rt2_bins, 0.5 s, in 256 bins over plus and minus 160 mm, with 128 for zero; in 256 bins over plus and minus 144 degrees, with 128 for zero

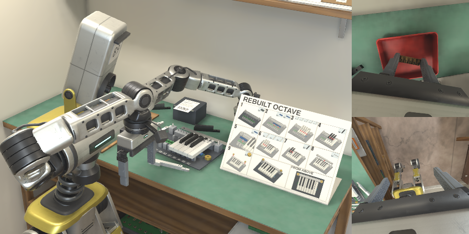R 322 -112 341, 0 0 -100, 0 -100 0, 110. L 288 753 40, 9 24 -97, 93 -37 0, 52. Base. Camera 934 -967 1033, -45 77 -46, 86 52 2

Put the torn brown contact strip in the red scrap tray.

0 128 128 128 128 128 128 0 128 128 116 128 128 128 141 128 128 128
